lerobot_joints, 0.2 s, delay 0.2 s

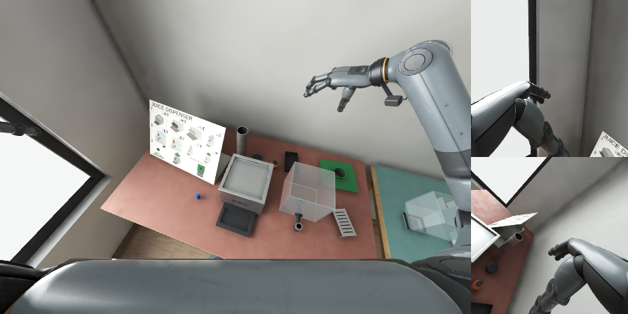R joints 21 62 1 112 88 -70 -35, 587 -293 416, 31 7 -95, 47 86 21, 96, tips 17 -13 122, 29 106 123, 6 107 125, -13 40 67. L joints 170 20 113 144 -61 -54 -88, 376 458 534, 75 -7 -66, -42 -82 -38, 96, tips 17 13 122, 29 -106 123, 6 -107 125, -18 -107 121. Torso joints 744. Base. Head 0 55. Camera 122 0 748, 57 0 -82, 0 -100 0
{"right_j1.pos": 20.7, "right_j2.pos": 62.2, "right_j3.pos": 1.4, "right_j4.pos": 111.8, "right_j5.pos": 88.2, "right_j6.pos": -70.4, "right_j7.pos": -35.0, "right_grip.pos": 100, "right_thumb_x.pos": 16.9, "right_thumb_y.pos": -13.0, "right_thumb_z.pos": 121.9, "right_index_x.pos": 29.1, "right_index_y.pos": 106.0, "right_index_z.pos": 123.5, "right_middle_x.pos": 5.6, "right_middle_y.pos": 107.0, "right_middle_z.pos": 124.6, "right_ring_x.pos": -13.1, "right_ring_y.pos": 40.5, "right_ring_z.pos": 67.1, "left_j1.pos": 169.5, "left_j2.pos": 20.2, "left_j3.pos": 112.5, "left_j4.pos": 143.9, "left_j5.pos": -60.6, "left_j6.pos": -54.3, "left_j7.pos": -87.8, "left_grip.pos": 100, "left_thumb_x.pos": 16.8, "left_thumb_y.pos": 12.6, "left_thumb_z.pos": 122.0, "left_index_x.pos": 29.1, "left_index_y.pos": -106.0, "left_index_z.pos": 123.5, "left_middle_x.pos": 5.6, "left_middle_y.pos": -106.9, "left_middle_z.pos": 124.6, "left_ring_x.pos": -18.0, "left_ring_y.pos": -107.0, "left_ring_z.pos": 121.0, "t1.pos": 744.1, "forward.pos": 0.0, "left.pos": 0.0, "turn_left.pos": 0.0, "pan.pos": 0.1, "tilt.pos": 54.9}

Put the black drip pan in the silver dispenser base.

{"right_j1.pos": 20.6, "right_j2.pos": 62.3, "right_j3.pos": 1.4, "right_j4.pos": 111.9, "right_j5.pos": 88.1, "right_j6.pos": -70.4, "right_j7.pos": -34.9, "right_grip.pos": 100, "right_thumb_x.pos": 16.8, "right_thumb_y.pos": -12.7, "right_thumb_z.pos": 121.9, "right_index_x.pos": 29.1, "right_index_y.pos": 105.9, "right_index_z.pos": 123.5, "right_middle_x.pos": 5.6, "right_middle_y.pos": 107.0, "right_middle_z.pos": 124.6, "right_ring_x.pos": -12.9, "right_ring_y.pos": 40.3, "right_ring_z.pos": 67.2, "left_j1.pos": 169.6, "left_j2.pos": 20.2, "left_j3.pos": 112.4, "left_j4.pos": 143.9, "left_j5.pos": -60.6, "left_j6.pos": -54.3, "left_j7.pos": -87.9, "left_grip.pos": 100, "left_thumb_x.pos": 16.8, "left_thumb_y.pos": 12.6, "left_thumb_z.pos": 122.0, "left_index_x.pos": 29.1, "left_index_y.pos": -105.9, "left_index_z.pos": 123.5, "left_middle_x.pos": 5.6, "left_middle_y.pos": -106.9, "left_middle_z.pos": 124.6, "left_ring_x.pos": -18.0, "left_ring_y.pos": -107.0, "left_ring_z.pos": 121.0, "t1.pos": 744.1, "forward.pos": 33.4, "left.pos": -2.8, "turn_left.pos": -9.7, "pan.pos": 0.1, "tilt.pos": 54.9}
